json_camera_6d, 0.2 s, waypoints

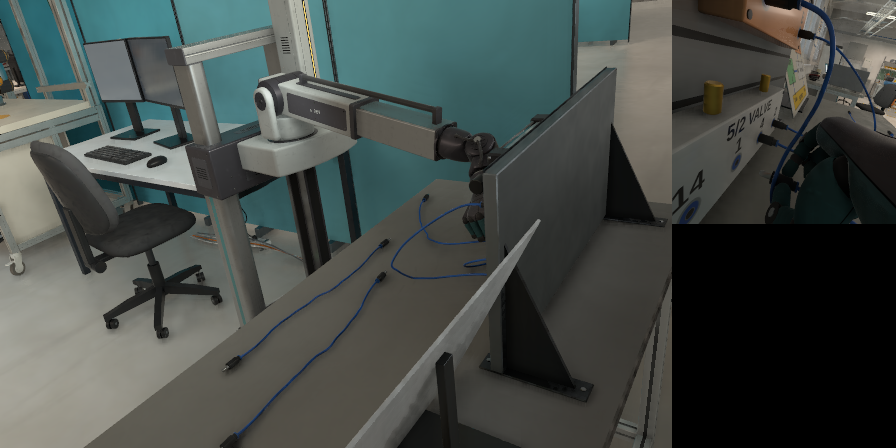R 335 46 1067, 36 93 -8, -62 18 -76, 0, tips 18 36 104, 19 59 105, 7 32 72, -8 29 66, -17 31 58. Base. Camera 592, -15 -90 -42
{"arm": {"position": [0.335, 0.046, 1.067], "rotation": [0.695, -0.328, -0.639, -0.620, 0.175, -0.764], "gripper": 0.000, "thumb": [0.018, 0.036, 0.104], "index": [0.019, 0.059, 0.105], "middle": [0.007, 0.032, 0.072], "ring": [-0.008, 0.029, 0.066], "little": [-0.017, 0.031, 0.058]}, "base": [0.000, 0.000, 0.000]}

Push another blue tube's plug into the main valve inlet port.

{"arm": {"position": [0.350, 0.050, 1.054], "rotation": [0.695, -0.328, -0.640, -0.620, 0.175, -0.764], "gripper": 0.000, "thumb": [0.018, 0.040, 0.102], "index": [0.020, 0.053, 0.102], "middle": [0.007, 0.032, 0.073], "ring": [-0.009, 0.030, 0.064], "little": [-0.016, 0.031, 0.059]}, "base": [0.000, 0.000, 0.000]}
